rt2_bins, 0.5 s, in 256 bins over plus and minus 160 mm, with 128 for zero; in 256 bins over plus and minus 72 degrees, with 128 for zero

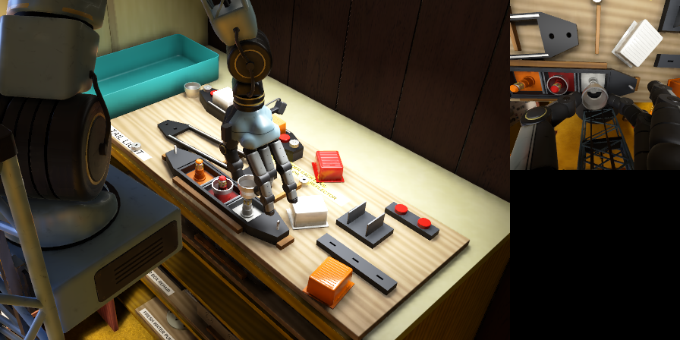R 492 23 118, -1 -5 -100, -14 -99 5, 42, tips 0 -34 176, 30 99 175, 0 31 178, -30 94 176. Base. Camera -221 -559 827, 63 50 -60, 64 -76 4

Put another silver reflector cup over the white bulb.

0 127 130 106 129 125 128 210 128 128 128 128 128 128 128 128 128 128 128 128 128 128 128
